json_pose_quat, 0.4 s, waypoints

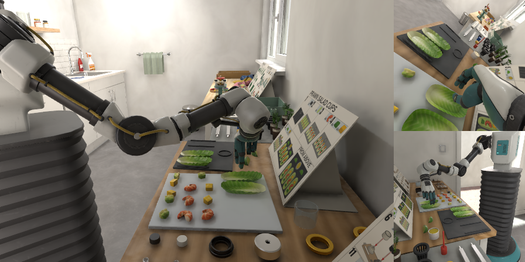R 593 -305 61, 0 1 -100, 59 81 0, 18, tips 15 30 124, 23 63 126, 7 63 125, -10 40 65, -21 39 60. Base. Camera 60 -876 434, 51 80 -32, 84 -54 -2
{"arm": {"position": [0.593, -0.305, 0.061], "rotation": [0.002, -0.308, -0.952, -0.002], "gripper": 0.018, "thumb": [0.015, 0.030, 0.124], "index": [0.023, 0.063, 0.126], "middle": [0.007, 0.063, 0.125], "ring": [-0.010, 0.040, 0.065], "little": [-0.021, 0.039, 0.060]}, "base": [0.000, 0.000, 0.000]}

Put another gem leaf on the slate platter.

{"arm": {"position": [0.593, -0.305, 0.026], "rotation": [-0.002, -0.308, -0.952, 0.000], "thumb": [0.015, 0.029, 0.124], "index": [0.023, 0.064, 0.126], "ring": [-0.010, 0.040, 0.066], "little": [-0.021, 0.039, 0.059]}}
